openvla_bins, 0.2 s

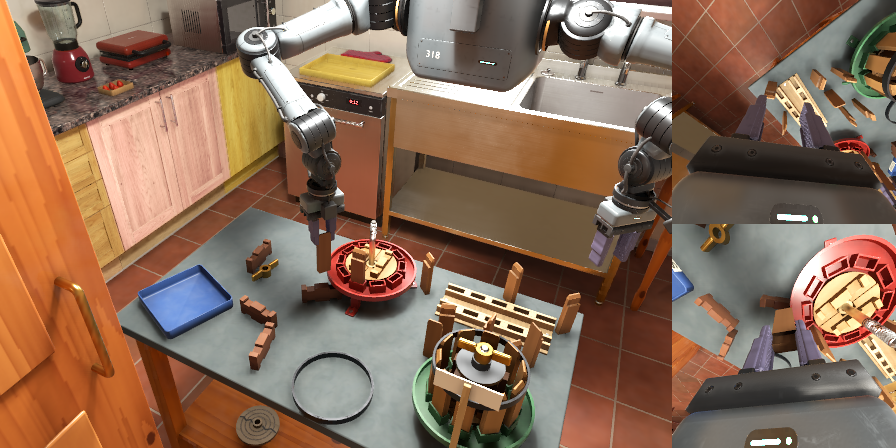R -33 30 1227, 0 82 58, 89 -26 38, 33. L 549 63 1004, -1 82 58, -96 15 -22, 48. Base. Camera 1731, 0 -82 -58

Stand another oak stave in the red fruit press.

140 111 134 127 77 92 0 128 128 128 128 128 128 130 128 128 128
